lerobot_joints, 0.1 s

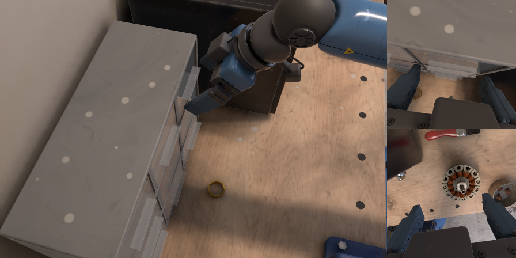R joints 20 49 66 0 -114 -20, 646 -422 264, 0 0 -100, 0 -100 0, 94. L joints 3 55 44 2 -62 -4, 849 250 253, 60 0 -80, 0 -100 0, 94. Torso joints 816. Camera 755 611 737, 15 -48 -87, -97 -26 -3
{"right_j1.pos": 20.0, "right_j2.pos": 48.9, "right_j3.pos": 65.6, "right_j4.pos": 0.0, "right_j5.pos": -114.5, "right_j6.pos": -20.1, "right_grip.pos": 100, "left_j1.pos": 3.2, "left_j2.pos": 54.8, "left_j3.pos": 44.0, "left_j4.pos": 2.4, "left_j5.pos": -62.3, "left_j6.pos": -3.5, "left_grip.pos": 100, "t1.pos": 816.2}

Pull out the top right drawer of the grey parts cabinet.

{"right_j1.pos": 20.1, "right_j2.pos": 48.8, "right_j3.pos": 65.8, "right_j4.pos": 0.0, "right_j5.pos": -114.6, "right_j6.pos": -20.1, "right_grip.pos": 100, "left_j1.pos": 3.0, "left_j2.pos": 56.9, "left_j3.pos": 39.4, "left_j4.pos": 2.0, "left_j5.pos": -59.5, "left_j6.pos": -3.5, "left_grip.pos": 64, "t1.pos": 816.2}
